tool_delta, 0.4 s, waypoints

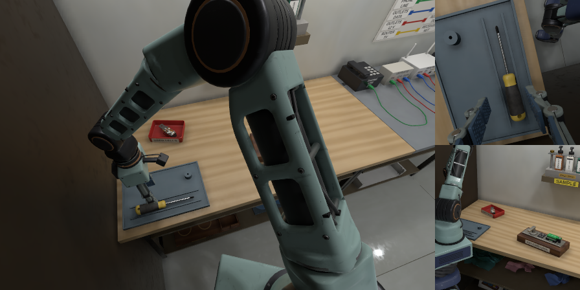R -211 613 310, 5 100 2, 30 0 -95, 56. Base. Head 12 51. Camera 736, 0 78 63, 100 0 0

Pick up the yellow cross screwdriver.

R473503534500499504500 B500500500 E499500
